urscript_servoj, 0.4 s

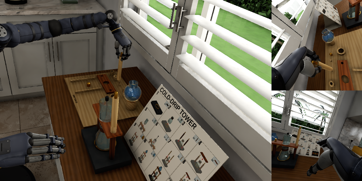R joints 67 66 -61 112 -93 25 -160, 579 -165 1040, 30 61 -73, 77 31 57, 96, tips 15 -12 123, 21 106 124, 4 106 125, -13 107 122, -28 104 102. L joints 49 77 -26 63 96 -78 -41, 506 625 960, 0 0 -100, -94 34 0, 14, tips 15 -31 124, 24 -60 125, 6 -60 125, -10 -42 56, -21 -39 55. Torso joints 614. Base. Camera 916 -548 1562, -21 81 -55, 94 31 10
servoj([1.1627, 1.1550, -1.0605, 1.9506, -1.6247, 0.4290, -2.7915]) # right
rq_move(0) # right
set_thumb([0.015, -0.012, 0.123]) # right
set_index([0.021, 0.106, 0.124]) # right
set_middle([0.004, 0.106, 0.125]) # right
set_ring([-0.013, 0.107, 0.122]) # right
set_little([-0.028, 0.104, 0.102]) # right
servoj([0.8490, 1.3524, -0.4578, 1.0980, 1.6766, -1.3650, -0.7160]) # left
rq_move(217) # left
set_thumb([0.015, -0.031, 0.124]) # left
set_index([0.024, -0.060, 0.125]) # left
set_middle([0.006, -0.060, 0.125]) # left
set_ring([-0.010, -0.042, 0.056]) # left
set_little([-0.021, -0.039, 0.055]) # left
set_torso([0.614])
set_base([0.000, 0.000, 0.0000])

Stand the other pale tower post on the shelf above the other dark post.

servoj([0.8579, 1.3598, -0.4525, 1.3489, 1.6397, -1.3654, -0.4873]) # left
rq_move(254) # left
set_thumb([0.016, -0.044, 0.119]) # left
set_index([0.023, -0.054, 0.123]) # left
set_middle([0.006, -0.053, 0.123]) # left
set_ring([-0.011, -0.042, 0.057]) # left
set_little([-0.020, -0.039, 0.055]) # left
set_base([0.000, 0.000, 0.0001])
